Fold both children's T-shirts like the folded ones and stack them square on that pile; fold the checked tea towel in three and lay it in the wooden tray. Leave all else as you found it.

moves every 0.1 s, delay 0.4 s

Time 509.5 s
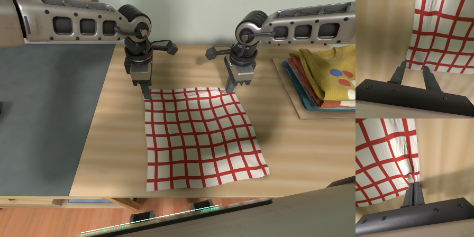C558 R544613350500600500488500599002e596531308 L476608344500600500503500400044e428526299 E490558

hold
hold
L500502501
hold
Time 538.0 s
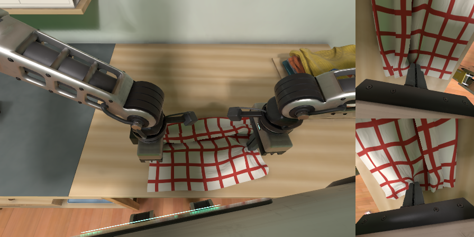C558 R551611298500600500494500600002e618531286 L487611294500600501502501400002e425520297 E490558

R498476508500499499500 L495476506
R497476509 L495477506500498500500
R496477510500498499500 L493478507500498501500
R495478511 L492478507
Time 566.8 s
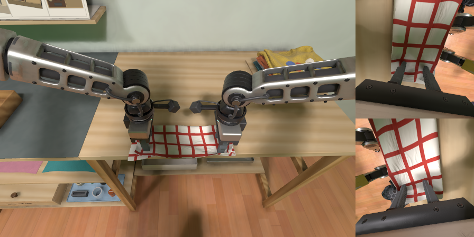C550 R532615321501600500502500600041e595533298 L477614323500600501497501400044e417524303 E500550

R495503492 L494502492
R496503495
L498502498
hold
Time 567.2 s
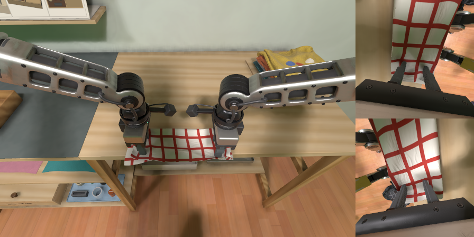C550 R530615318500600500502500600041e594533298 L475614320500600501497501400044e415524302 E500550

hold
hold
R500499498 L499498499499500500500
R500494498499499500500 L499494499499499500500
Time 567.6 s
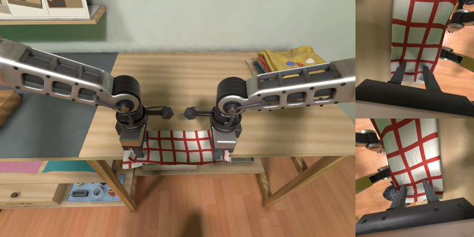C550 R529615317501600501502499600041e593533299 L473614318500600501497501400044e413523301 E500550

R500488499499498501500 L500489500499498500500
R500484500499498501500 L500485500
R500483501501498500500 L500483500502499500500
R501483500504499500500 L499483500504499500500
R503483500506499500500 L498484499505499500500
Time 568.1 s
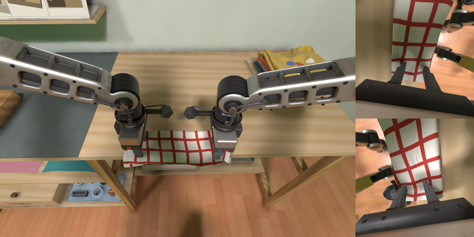C550 R529614316501600500502500600041e593533298 L473613318500600500498500400044e413523300 E500550

R504484500505499500500 L497484498505499500500
R503486500504500500500 L497487498505499500500
R503490499503500500500 L498490498
R502495499 L499495498501500500500
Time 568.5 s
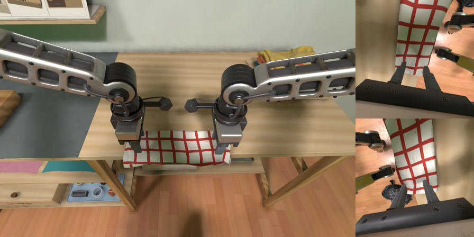C550 R529606316500600503499497600041e595529297 L473606318500600504500504400044e411519299 E500550

R501499500501500500500
hold
hold
hold
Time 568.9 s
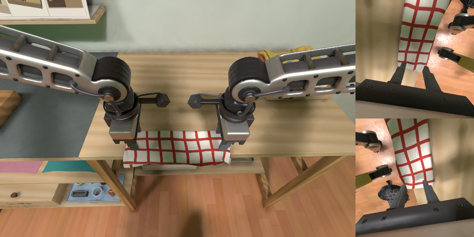C550 R530600316500600509498491600041e598526296 L472600317500600510501510400044e409515297 E500550

B493500500
B479500501
B464500501
B452500502
B444500502
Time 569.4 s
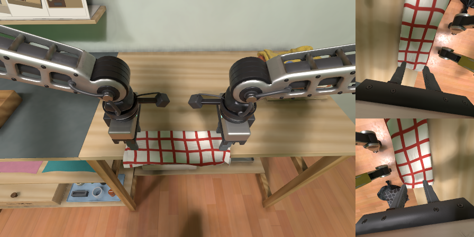C550 R530600316500600510499490600041e599526295 L472600317500600510501510400044e408515297 E500550

B440500502
B442500501
B448500501
B457500502
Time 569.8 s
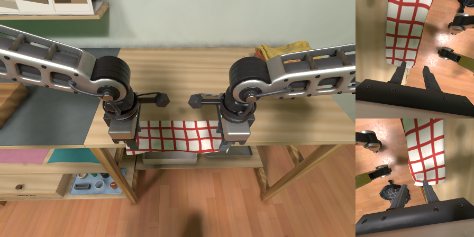C550 R530600316500600510499490600041e599526295 L472600317500600510501510400044e408515297 E500550

B469500502
B484500501
hold
hold
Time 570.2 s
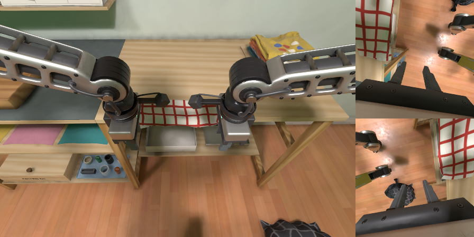C550 R530600316500600510499490600041e598526296 L472600317500600510501510400044e408515297 E500550

hold
hold
hold
hold
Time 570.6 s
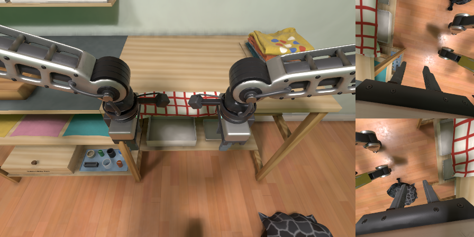C550 R530600316500600510499490599041e598526296 L472600317500600510501510400044e408515297 E500550

hold
hold
R500499500e500501500 L500499500e499501499
Re501503499 Le500503499
Re501504499 Le499503498
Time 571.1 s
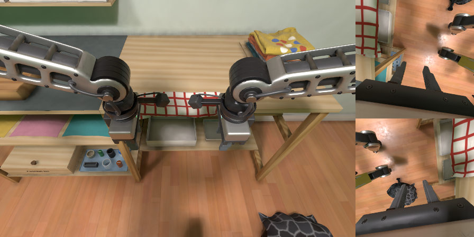C550 R530600316500600510499490600041e599526295 L472600317500600510501510400044e408515297 E500550

Re501504499 Le498504498
Re501505499 Le498506497
Re501506498 Le498506497
Re502508498 Le498507496
Re502508498 Le498508496
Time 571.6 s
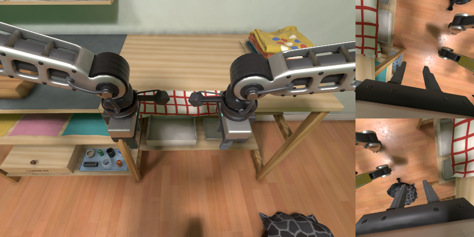C550 R530599316500600510499490600041e599525295 L472599317500600510501510400044e408514297 E500550

Re501509498 Le497509496
Re501509498 Le497509496
Re501510498 Le498510496
Re501510498 Le498510495
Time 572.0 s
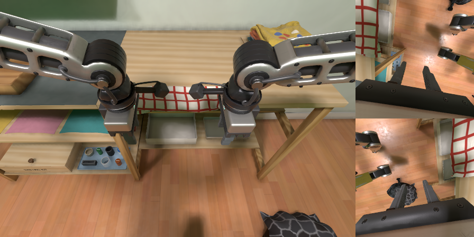C550 R530592316499600510499490600041e599521294 L472592317500600510501510400044e407510295 E500550

R500499500e501510497 Le498511495
Re501511497 Le498512495
Re500511497 Le498512495
Re500512497 Le498512495
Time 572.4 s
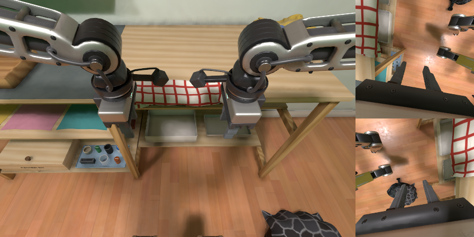C550 R530585316499600510499490600041e600518294 L472585317500600510501510400044e406507293 E500550

Re500512497 Le499512495
Re500512497 Le499513495
Re500512497 Le499513495
Re499512498 Le499513495
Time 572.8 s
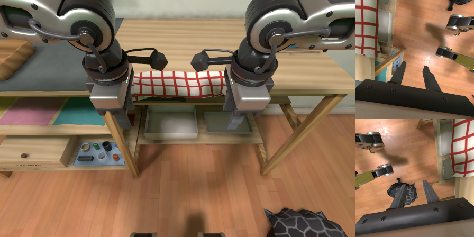C550 R530576316499600510499490600041e600514292 L472576317500600510501510400044e405503291 E500550

Re499512498 Le500513496
Re499511498 Le500513496
R500501500e499511498 Le500512496
Re499511498 Le501512496
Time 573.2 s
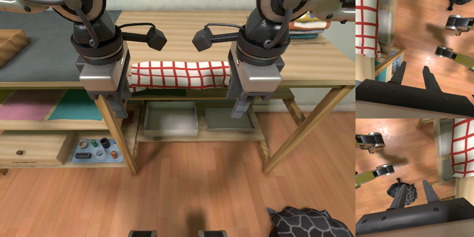C550 R530566316499600510499490600041e600509291 L472566317500600510501510400044e404499289 E500550

Re498511498 Le501512496
Re498511498 Le501512496
Re498509498 Le501510497
Re499507498 L500501500e501508498
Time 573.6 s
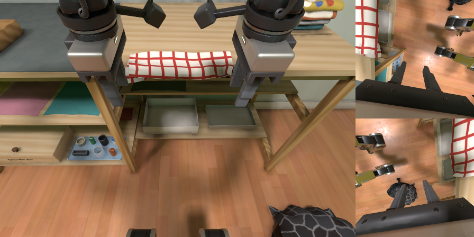C550 R530558316499600510499490600041e600506290 L472558317500600510501510400044e404496287 E500550

R500501500e499505499 Le501506498
Re499505500
hold
hold
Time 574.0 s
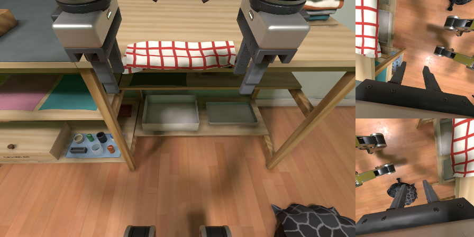C550 R530550316500600510498490600041e599502289 L472550317500600510501510400044e405493285 E500550

hold
hold
R500501506504500500514 L500502506504500500512
R501502514509500500500 L500503513509500500500
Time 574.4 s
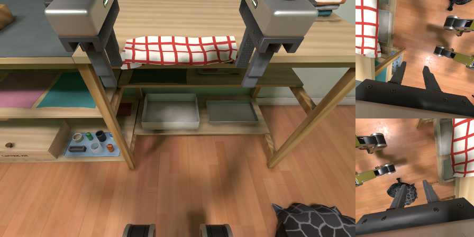C550 R530547316500600510499490600041e599501289 L472547317500600510501510400044e405492285 E500550

R501503520513501500500 L501503520513500500500
R501504524516501500500 L501503523516501500500
R501504525518501500500 L501504524518501500500
R501504524518501500500 L501505523518500500500
R501505521518500500500 L501505520518500500500
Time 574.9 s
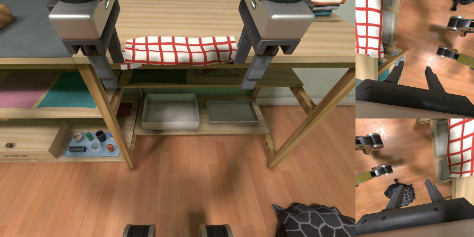C550 R531547319500599516498484599055e599502289 L472548319500599516501516401056e405492285 E500550

R501505519518500500500 L501505518518500500500
R501505517518500500500 L500505517518500500500
R500505516518500500500 L500506516518500500500
R500506515518500500500 L501506515518501500500
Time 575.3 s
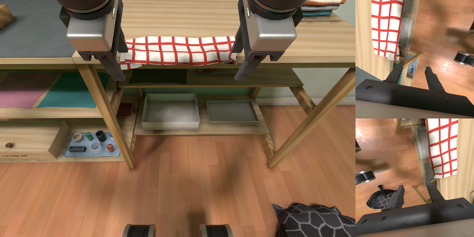C550 R531549329500592540500460592055e601503288 L472549329499592540500540408056e404492285 E500550

R501507515518500500500e500506501 L501506514518501500500e503505504
R501507514519500500500 L500507513518500500500e505506506
R500506512519500500500 L500507512519500500500e506509509
R500507510518500500500 L501507511519500500500
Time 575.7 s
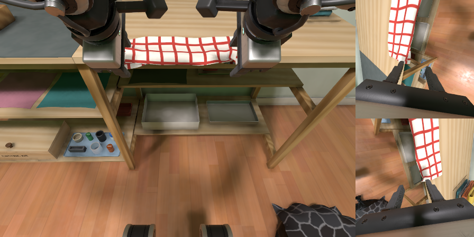C550 R531551337500578563500437578055e602505288 L472552337499578563500563422056e404494285 E500550

R500508509517500500500 L501508509518500500500
R500507506515500500500 L501506506515500499500
R500505504511500500500 L501505504511500499500
R500502502506500500500 L501502502506500500500
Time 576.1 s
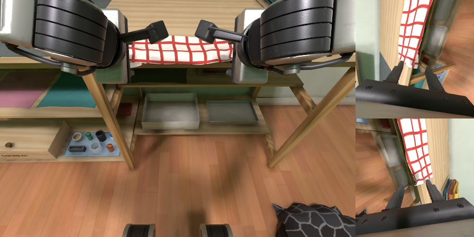C550 R531554342500558582500418558055e602508290 L472554342500558581500581442056e406496288 E500550

L500501501
hold
hold
hold
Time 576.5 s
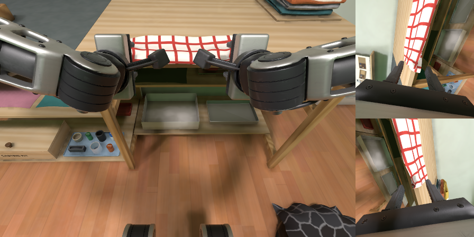C550 R531557345500539592500408539055e601514292 L473557345500539592501592461056e409502293 E500550

hold
R501500501
L500500501
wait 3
E500492
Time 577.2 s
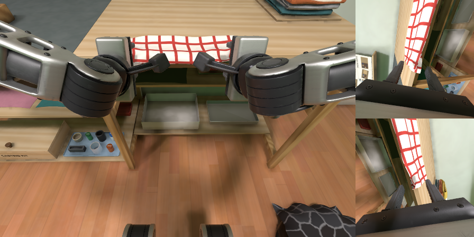C550 R531557345500538593500407538055e601515292 L473557345500537593500593463056e409502294 E500550

E500472
E500448
E500437
E500447
hold
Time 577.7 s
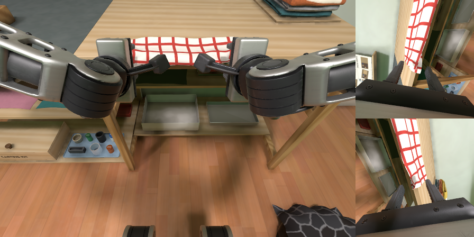C549 R532557345500538593500407538055e601515292 L473557345500537593500593463056e409503293 E500549

hold
hold
hold
hold
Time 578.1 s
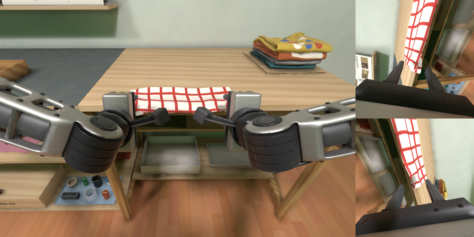C536 R532562343500538593500407538055e601520290 L473562343500537593500593463056e409508291 E500536

hold
R500501501500500500518 L500500501500500500518
R500502502 L500502502
R500504504 L500504504
R500506507501500499500 L501506507
R500507509 L501506509
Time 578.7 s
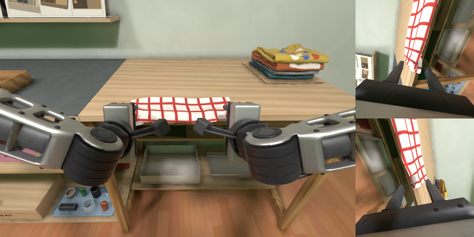C534 R532562342500538593500407538055e601521289 L473563343500537593500593463056e409508290 E500534

R500506510 L501505510
R500504510 L501504510
R500503511 L501503511
R500503511 L500503511500501500500
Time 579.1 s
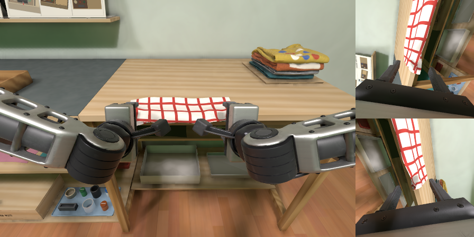C534 R532564344500537593500407537073e600522290 L473564344500537593500593463074e410509291 E500534

R500502512 L500502512
R500501512 L500501512e503498501
R500500511 L500500510
R500500508 L500500508
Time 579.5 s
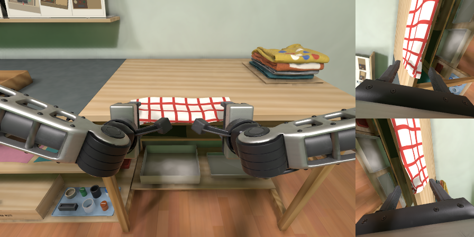C534 R532566349500537593499407537073e600523291 L473566349500538593500593462074e410511292 E500534

hold
R500500501
L500500500
hold
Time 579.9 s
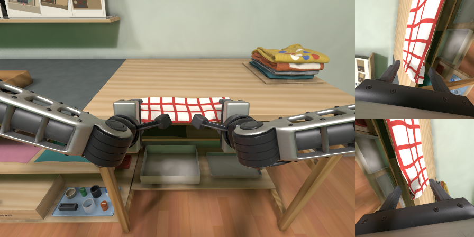C534 R532567354500537593500407537073e599523291 L473567354500537593500593463074e411511293 E500534

R500500500500500500493 L500500500500500500493
hold
R500500501500500500493
L500500500500500500493
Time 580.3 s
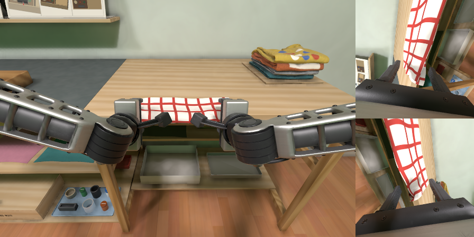C534 R532567355500537593499407537073e599524291 L473567355501537593500593463074e411511293 E500534

R500500500500500500493
L500500500500500500493
R500500500500500500493
L500500500500500500493
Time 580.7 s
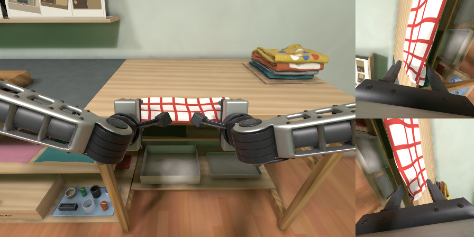C534 R532567355500537593500407537059e599524291 L473567355500538593500593462060e411511293 E500534

R500500500500500500493
L500500500500500500493
R500500500500500500493
L500500500500500500493
